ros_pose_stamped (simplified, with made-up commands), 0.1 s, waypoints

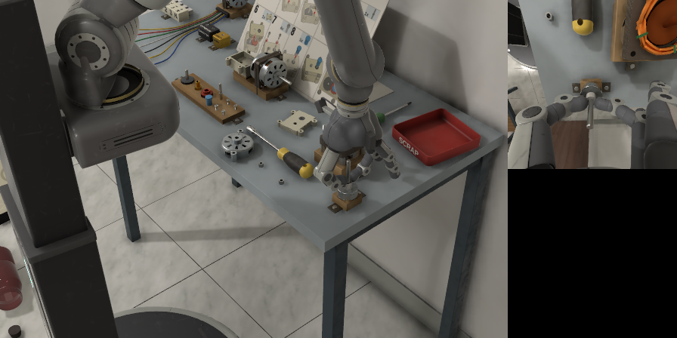R 476 -152 56, 0 0 -100, 100 9 0, 9, tips 0 -20 158, 30 106 172, 0 13 160, -30 97 176. Camera -217 -1133 1046, 34 70 -62, 88 -47 -4
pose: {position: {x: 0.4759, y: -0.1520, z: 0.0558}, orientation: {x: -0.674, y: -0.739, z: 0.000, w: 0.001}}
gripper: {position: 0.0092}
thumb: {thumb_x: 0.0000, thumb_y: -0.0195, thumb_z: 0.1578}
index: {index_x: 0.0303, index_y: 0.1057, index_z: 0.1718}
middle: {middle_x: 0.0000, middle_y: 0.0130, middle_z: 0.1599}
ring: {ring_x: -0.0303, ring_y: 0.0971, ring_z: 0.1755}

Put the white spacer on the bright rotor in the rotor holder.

pose: {position: {x: 0.4758, y: -0.1520, z: 0.0559}, orientation: {x: -0.674, y: -0.739, z: -0.001, w: 0.001}}
gripper: {position: 0.0110}
thumb: {thumb_x: 0.0000, thumb_y: -0.0215, thumb_z: 0.1578}
index: {index_x: 0.0303, index_y: 0.1066, index_z: 0.1717}
middle: {middle_x: 0.0000, middle_y: 0.0144, middle_z: 0.1599}
ring: {ring_x: -0.0303, ring_y: 0.0976, ring_z: 0.1755}
